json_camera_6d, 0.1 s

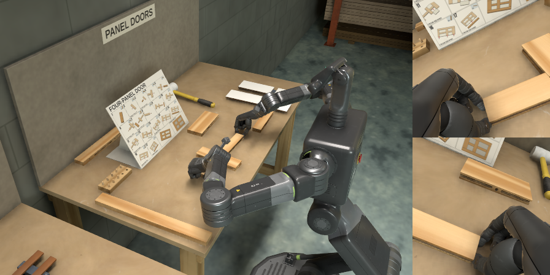R 167 -14 1938, -17 92 36, -83 -33 45, 2, tips 13 37 123, 15 63 125, 6 43 73, -10 40 65, -21 39 58. L -18 158 1680, 11 65 75, 88 28 -38, 4, tips 13 -34 124, 15 -61 126, 6 -44 74, -10 -40 66, -22 -39 59. Base. Camera 1100, 1 -82 -57
{"right": {"position": [0.167, -0.014, 1.938], "rotation": [-0.533, 0.225, -0.816, -0.830, -0.329, 0.451], "gripper": 0.002, "thumb": [0.013, 0.037, 0.123], "index": [0.015, 0.063, 0.125], "middle": [0.006, 0.043, 0.073], "ring": [-0.010, 0.040, 0.065], "little": [-0.021, 0.039, 0.058]}, "left": {"position": [-0.018, 0.158, 1.680], "rotation": [0.455, -0.705, 0.544, 0.883, 0.280, -0.376], "gripper": 0.004, "thumb": [0.013, -0.034, 0.124], "index": [0.015, -0.061, 0.126], "middle": [0.006, -0.044, 0.074], "ring": [-0.010, -0.040, 0.066], "little": [-0.022, -0.039, 0.059]}, "base": [0.000, 0.000, 0.000]}

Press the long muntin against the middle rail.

{"right": {"position": [0.157, 0.001, 1.921], "rotation": [-0.486, 0.201, -0.850, -0.857, -0.301, 0.419], "gripper": 0.000, "thumb": [0.015, 0.045, 0.121], "index": [0.017, 0.050, 0.122], "middle": [0.006, 0.043, 0.070], "ring": [-0.010, 0.040, 0.062], "little": [-0.020, 0.040, 0.055]}, "left": {"position": [-0.002, 0.151, 1.696], "rotation": [0.488, -0.717, 0.498, 0.860, 0.296, -0.416], "gripper": 0.005, "thumb": [0.019, -0.033, 0.124], "index": [0.016, -0.060, 0.126], "middle": [0.006, -0.044, 0.074], "ring": [-0.010, -0.040, 0.066], "little": [-0.021, -0.039, 0.058]}, "base": [0.000, 0.000, 0.000]}
